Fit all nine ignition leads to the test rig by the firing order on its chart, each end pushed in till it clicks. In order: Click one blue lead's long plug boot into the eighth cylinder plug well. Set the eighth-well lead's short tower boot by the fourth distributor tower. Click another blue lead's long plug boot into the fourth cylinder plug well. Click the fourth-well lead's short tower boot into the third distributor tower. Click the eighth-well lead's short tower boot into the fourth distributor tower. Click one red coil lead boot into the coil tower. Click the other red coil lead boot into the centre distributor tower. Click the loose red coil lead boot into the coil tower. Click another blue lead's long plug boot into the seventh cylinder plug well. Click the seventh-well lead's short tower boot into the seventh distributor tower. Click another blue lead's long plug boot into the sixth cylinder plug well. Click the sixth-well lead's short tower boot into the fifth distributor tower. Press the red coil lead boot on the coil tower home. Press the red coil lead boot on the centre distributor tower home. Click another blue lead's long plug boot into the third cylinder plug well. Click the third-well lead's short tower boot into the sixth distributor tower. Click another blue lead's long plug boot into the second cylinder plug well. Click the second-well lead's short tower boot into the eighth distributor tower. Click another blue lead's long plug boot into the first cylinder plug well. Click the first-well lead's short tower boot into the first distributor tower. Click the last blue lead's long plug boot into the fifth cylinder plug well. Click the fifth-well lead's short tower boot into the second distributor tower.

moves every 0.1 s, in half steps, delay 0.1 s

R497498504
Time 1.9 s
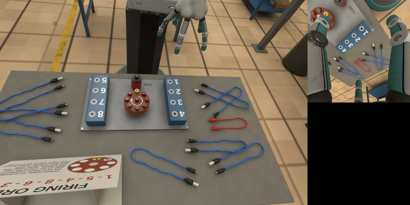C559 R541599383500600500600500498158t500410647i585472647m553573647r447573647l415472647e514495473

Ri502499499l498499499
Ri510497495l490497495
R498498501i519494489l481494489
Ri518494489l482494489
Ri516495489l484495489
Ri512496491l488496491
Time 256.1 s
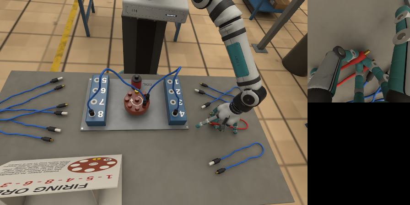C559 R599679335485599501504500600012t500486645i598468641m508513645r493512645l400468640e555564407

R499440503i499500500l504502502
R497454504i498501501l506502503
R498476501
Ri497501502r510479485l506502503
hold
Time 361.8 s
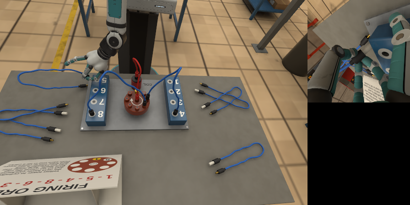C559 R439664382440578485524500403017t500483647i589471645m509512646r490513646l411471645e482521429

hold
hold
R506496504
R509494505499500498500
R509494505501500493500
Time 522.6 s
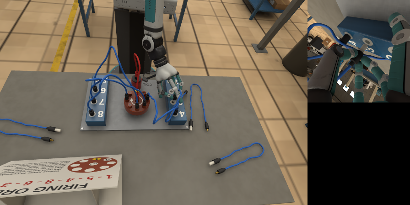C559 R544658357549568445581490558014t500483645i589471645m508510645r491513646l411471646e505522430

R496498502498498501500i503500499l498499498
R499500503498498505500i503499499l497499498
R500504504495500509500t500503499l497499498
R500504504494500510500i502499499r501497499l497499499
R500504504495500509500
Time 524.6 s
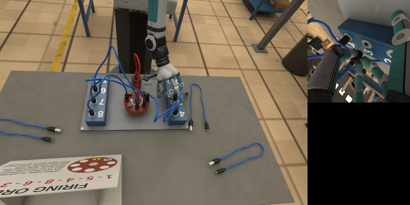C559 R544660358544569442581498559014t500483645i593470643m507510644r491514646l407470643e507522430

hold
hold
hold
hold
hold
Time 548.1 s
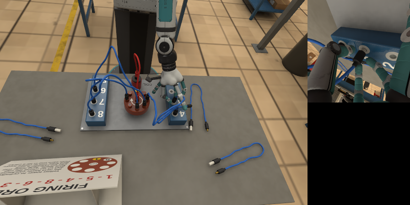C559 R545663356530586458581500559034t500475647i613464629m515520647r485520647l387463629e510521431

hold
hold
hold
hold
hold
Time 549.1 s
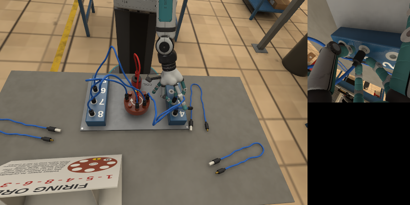C559 R545663356530586458581500559034t500475647i613464629m515520647r485520647l387463629e510521431

hold
hold
Rt500503500m499498500r502498500l499500499
Rt500506500m497495500r504495500l499500500
Rt500509500m495493500r505492500
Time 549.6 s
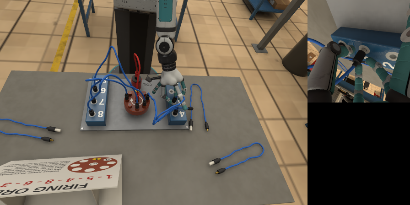C559 R545663356530586458581500559033t500475647i613464629m515520647r486520647l387463629e510521431

Rt500511500m493491500r506491500
Rt500506499m496495499r504495499
Rt500504499m499498499r502498499l499500499
Rt500514492i497501503m492489493r509488492l501500500
Rt500524485i495501504m486481487r514480486l503501503
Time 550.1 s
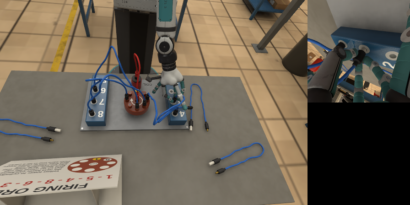C559 R545663356530586458581500559018t500485647i613464629m511514648r490514648l389464631e510521431

Rt500530478i494502505m482476481r518475480l505502505
Ri494502505l506502505
Ri494502505l506502505
Ri494502505l505502504
Ri494502504l504501503
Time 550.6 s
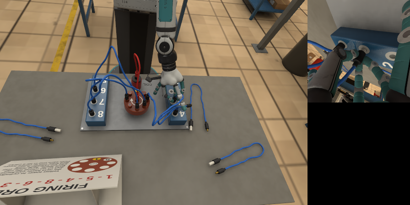C559 R545663356530586458581500559014t500486647i604466636m509513647r491513647l397466638e510521431

R497502504500500500500i494502504
R497506504i493502504
R497510504i493502504
R498514501i493502504
R499518503i493502503
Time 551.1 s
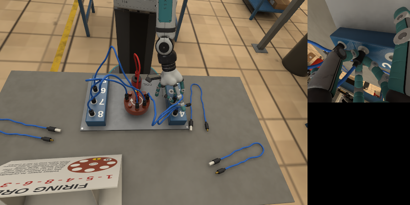C559 R545664356531586458581500559014t500487646i595469642m508513647r491513647l400467640e510522430

R499520503
R499524503
R498522501
R498516501
hold
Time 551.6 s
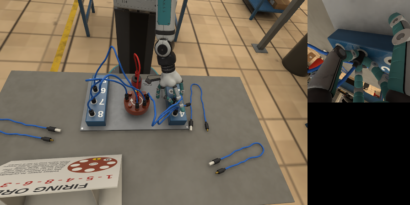C559 R544666356531585458581500559014t500487646i589471645m508514647r490513647l400467640e510524429

hold
hold
hold
hold
hold
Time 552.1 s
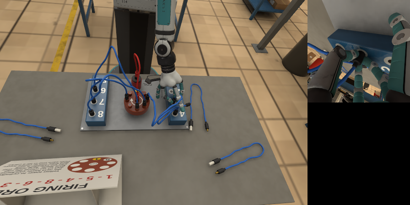C559 R544666356531585458581500559014t500487646i589471645m508514647r490513647l400467640e510524429

hold
R499512503
R499508503
R499504503
R498502501
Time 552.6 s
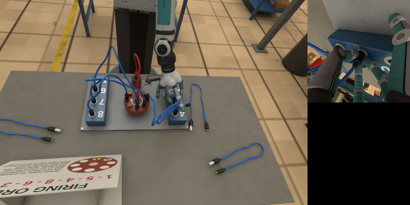C559 R544666356531585458581500559014t500487646i589471645m508513647r490513647l400467640e510523429

R498498501
R499494503
hold
hold
hold
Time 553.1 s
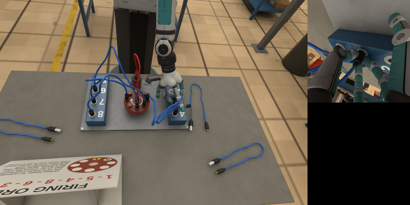C559 R544666356530586459581500559014t500487646i589471645m508513647r491513647l400467640e510523430

hold
hold
hold
hold
hold
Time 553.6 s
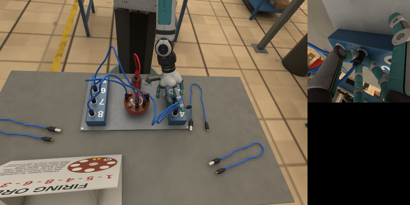C559 R544666356530586459581500559014t500487646i589471645m508513647r491513647l400467640e510523430

hold
Rt500524482i503499499m487480484r515479483l499500499
Rt500510492i510497495m495491492r507491492l495499497
Rt500494499i516495491m503503498r498503498l489497491
Rt500489500i518494488m506507500r495507499l488496490
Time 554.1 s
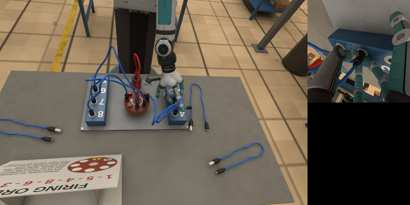C559 R545666356530586459581500559016t500485646i595469642m509514646r491513647l400467640e510523430

Rt500489501i515495489m506507501r494508500l489497490
Rl490497491
Rt500498501r498502501l490498491
Rm500501500l492498491
Rt500501500m500499500l494499493
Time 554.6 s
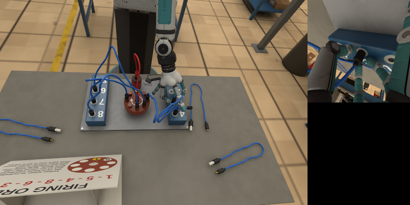C559 R544665356530586458581500559036t500474647i613463629m515521647r485521647l387463629e510523430

Rl496499495
R497490508l496499495
R493478517l496499495
R489468528l497499495
R487466533l497499494
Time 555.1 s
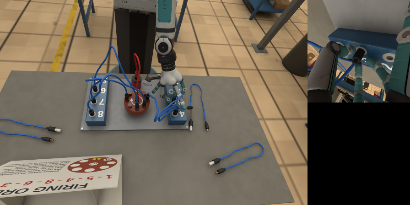C559 R544663358530586458581500559034t500475647i613463629m515520647r485520647l387463629e509519433

R484466541l496499494
R483464551l496499493
R480464554l495499492
R481466552l494499491
R486478536l493498490
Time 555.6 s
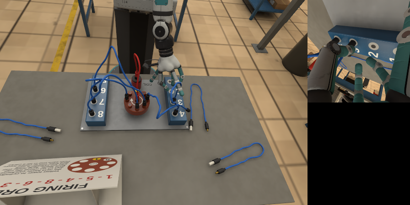C559 R539653371530586458581500559034t500475647i613463629m515520647r485520647l387463628e505509444

R495492516l498499497
Rl501500501
Rl502501502
Rl501500501
Rl499499499
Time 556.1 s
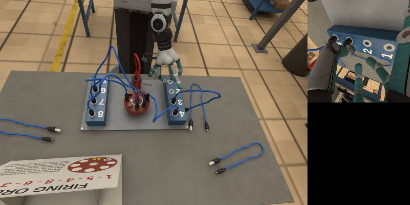C559 R538652374530586458581500559034t500475647i613463629m515520647r485520647l388464630e505508446

Rl498499498
Rl499500499
hold
hold
hold
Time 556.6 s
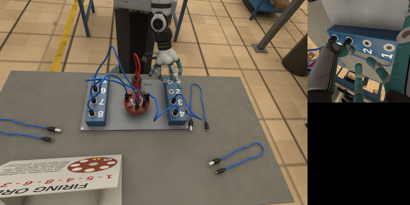C559 R538652374530586458581500559034t500475647i613463629m515520647r485520647l387464629e505508446

hold
hold
hold
hold
hold
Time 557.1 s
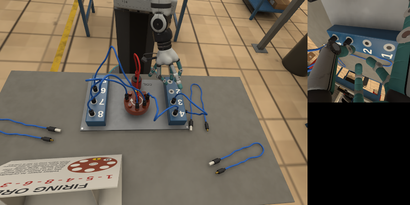C559 R538652374530586458581500559034t500475647i613463629m515520647r485520647l387464629e505508446

R510482515504510505500
R522466531506520508500
R535458539507526510500
R543460541508530512500
R553464536509536513500
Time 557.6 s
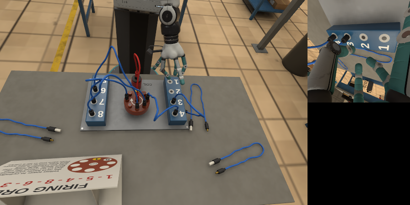C559 R544645380518589459589503546034t500475647i613463629m515520647r485520647l387464629e509503457

R561470533507538514500
R562480526513538509500
R561486519522538505500
R562492512529538499500
R568500507535542494500
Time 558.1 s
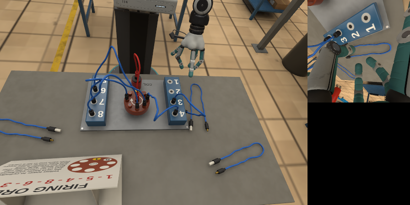C559 R560639387496595470599507512034t500475647i613463629m515520647r485520647l387464629e519505459

R565504501539542490500
R559508498538538486500
R538506497526526489500
R514502497511510495500
hold
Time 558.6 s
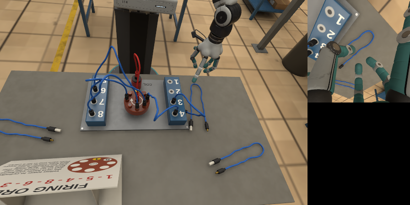C559 R575641388499600500598501481034t500475647i613463629m515520647r485520647l387464629e526513450

hold
hold
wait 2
R496498502
hold
hold
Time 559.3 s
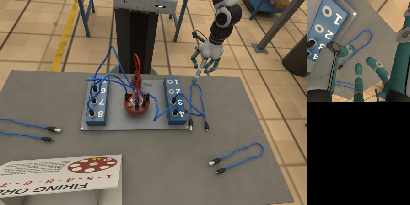C559 R575641388499600500598500481034t500475647i613463629m515520647r485520647l387464629e526513449

R498498501
Rt500496501i499501501m502504501r498503501l502500501
Rt500479506i492503507m512517505r488517505l508502507
Rt500461506i482506513m525536505r474536505l517506513
Rt500450500i477507514m532545499r468545499l523508514
Rt500458495i481506511m526537495r474537495l520507511
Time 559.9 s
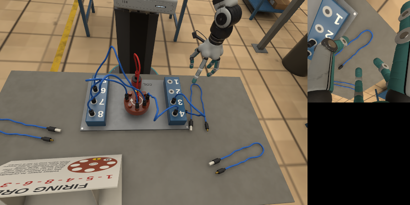C559 R575641388499600500598500481111t500436653i597469641m537552653r462552653l403469641e526513449

Rt500473493
Rt500487496
hold
Rm501501499r499501499
Rt500502500r500500499l501500500
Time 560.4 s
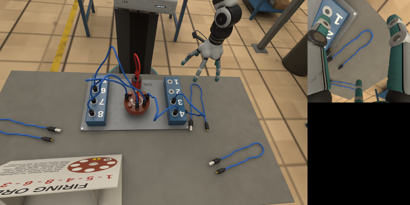C559 R575641388499600500598500481158t500409646i586472647m552573647r448573647l414472646e526513449

R497498499502504499500t500508500i496501499m498497499r502497499l504501500
R496500493502512499500t500511500i493502500m496494500r504494500l507502500
R496502487500518500500t500511500i491503500m495492500r505492500l509503500
R495502485498522501500t500509500i490503500m494492500r505492500l510503500
R494502483499524498500t500506500i490503500m494492500r506492500l510503500
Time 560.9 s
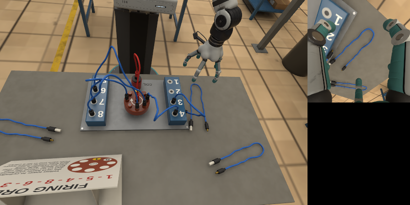C559 R575641386499600501596501471144t500422647i577475647m547565647r453565647l423475647e526514448

R492504479499526498500t500505500i490503500m494492500r506492500l510503500
R493506477500528500500t500504500i490503500m494491500r506491500l510503500
R493506477500530500500t500505500i490503500m493491500r506491500l511504500
R492506475500532500500t500506500i490503500m493491500r506491500l511504500
R489506472500534500500t500508500i490504500m493491500r507491500l511504500
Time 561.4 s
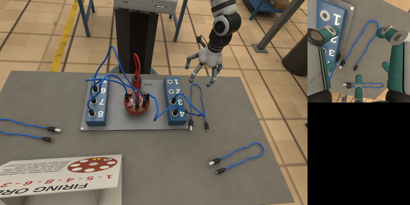C559 R573644378500600501583500444114t500431647i560480647m537551647r463551647l441481647e526518443

R488508470500534500500t500508500i490504500m493491500r507491500l511503500
R490510470500534500500t500508500i489504500m493490500r507491500l511503500
R489512468498536501500t500508500i489503500m493490500r507491500l511503500
R488512466498536501500t500508500i489503500m493490500r507491500l511504500
R488512466500536500500t500509500i489503500m493490500r507490500l511504500
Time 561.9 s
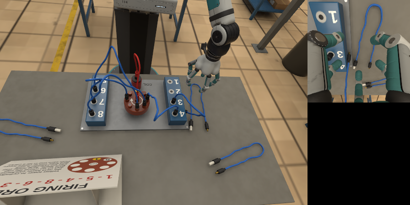C559 R570647369499600501559501420082t500444647i545485647m526537647r473538647l457486647e526523437

R486514467500536500500t500510500i489504500m493490500r507490500l512504500
R484514468500536500500t500511500i489504500m493491500r507490500l512504500
R486512467499534498500t500511500i489504500m493491500r507491500l511504500
R486514467497534499500t500511500i494502500m497495500r504495500l505502500
R484514468498534501500t500511500i493502500m497495500r504495500l505501500
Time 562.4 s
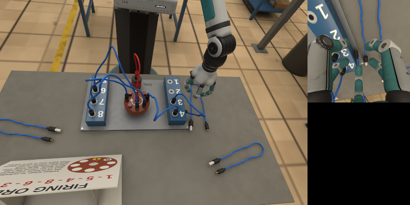C559 R567652359500600501529501404049t500461647i529491647m517524647r483524647l472491647e526529431

R485514469498532501500t500511500i495501500
R487512469497528499500t500502500i496501499m498497499r502497499l503501499
R486514471499526498500t500509496i486505493m492489493r508488493l513505493
R485512474499526498500t500503500i500500499m500500499r500500499l500501500
R489510477499522498500t500503499i498501499m499499499r501498499l502501499
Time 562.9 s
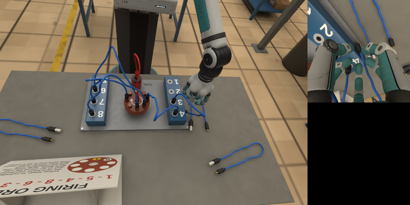C559 R564656350500600500501500400028t500474645i519494644m511516643r489516644l481494644e525536426

R489508478498520501500t500508496i490503495m494492495r506492495l510503495
R491506487498514501500t500517491i478507486m486481487r514481486l523507486
Ri480506488r512483488l520506488
Rt500492505i514496507m509512507r491512507l486495507
Rl482496509
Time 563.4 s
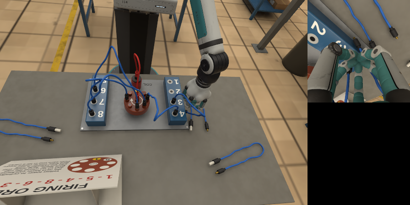C559 R562658347500600500491500400010t500483641i508496639m507509640r493509640l492495639e524538424

hold
Rt500497502
Ri503499501m501502501r499502501
R498498505
hold
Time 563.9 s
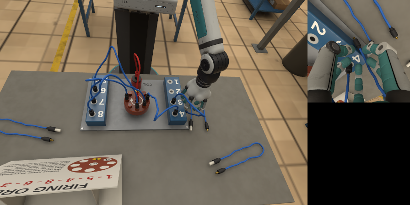C559 R562658347500600500491500400036t500474647i524492646m515521647r485521647l476492646e524538424

hold
R498498501
R498506492503502505500
R497516486504504509500
R498522483505504511500
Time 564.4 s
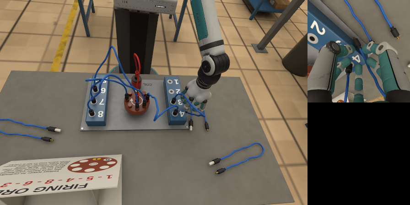C559 R562660345497600502490501401036t500474647i525492647m515521647r485521647l476492646e526543422

R497520484505504511500
R496518487
R496516487
R494514487
R495512489
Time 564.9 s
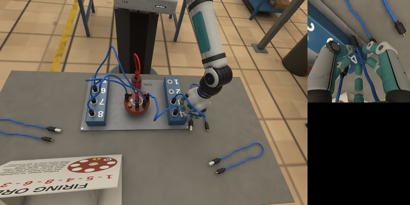C559 R561665341492600504488503401036t500474647i525492647m515521647r485521647l476492646e527552418

R497506495
hold
R499498503
hold
Rt500502500i498500500m499499500r501498500l501501500
Rt500505500i495501500m497496500r503496500l504502500
Rt500505500r503496500
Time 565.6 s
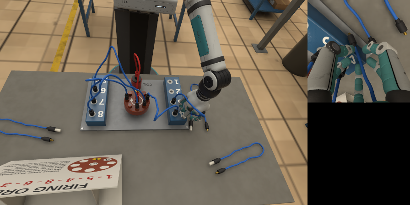C559 R561666340492600504488503401034t500475647i524492647m515521647r485520647l476492647e527554418

Rt500505500i495502500m497496500r503496500l505501500
Rt500505500i495502500m497496500r503496500l505501500
Rt500505500i495502500m497496500r503496500l505501500
Rt500505500i495502500m497495500r503495500l505502500
Rt500505500i495502500m497495500r504495500l505502500
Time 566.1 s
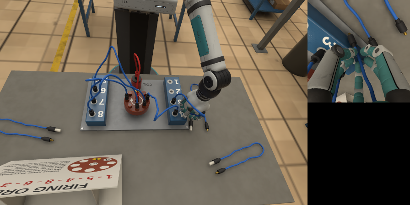C559 R561666340492600504488503401019t500483647i516494647m511515647r489514647l483494647e527554418

Rt500505500i495502500m497495500r504495500l505502500
Rt500505500i494502500m496495500r504495500l505502500
Rt500505499i494502499m496495499r504495499l506502499
Rt500506499i493502500m496494499r505493501l506502499
Rt500507499i492503501m495493501r505493501l507502501
